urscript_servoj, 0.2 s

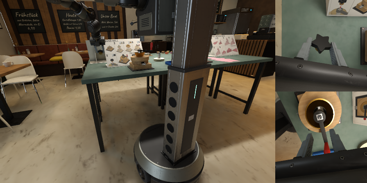R joints 120 6 -117 110 -58 21 -65, 461 -61 1033, 0 0 -100, 97 -23 0, 42. L joints 105 55 -121 119 -42 -20 -58, 548 302 958, 49 -22 -85, -41 -91 0, 44. Torso joints 756. Base. Camera -562 578 1049, 80 -45 -40, -50 -86 -4
servoj([2.0905, 0.1095, -2.0459, 1.9127, -1.0144, 0.3592, -1.1259]) # right
rq_move(159) # right
servoj([1.8263, 0.9670, -2.1127, 2.0834, -0.7417, -0.3562, -1.0157]) # left
rq_move(153) # left
set_torso([0.756])
set_base([0.000, 0.000, 0.0000])

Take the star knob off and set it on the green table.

servoj([2.0923, 0.1114, -2.0446, 1.9157, -1.0145, 0.3584, -1.1233]) # right
servoj([1.6148, 1.0210, -2.1096, 2.1404, -0.3877, -0.5805, -1.2706]) # left
rq_move(175) # left
set_torso([0.755])
set_base([0.000, 0.000, 0.0007])
